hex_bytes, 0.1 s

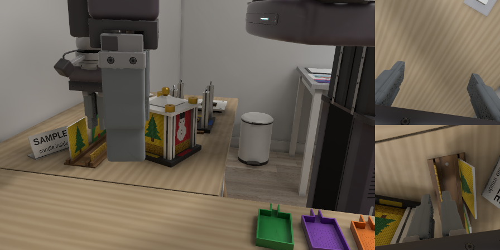R -185 229 686, 2 100 1, -98 1 19, 16. L -48 99 293, 0 100 0, 8 0 -100, 94. Base. Camera 314, 1 32 95, 100 -3 0

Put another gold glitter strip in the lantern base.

824804834800800800D4F800800800800800800000800800800
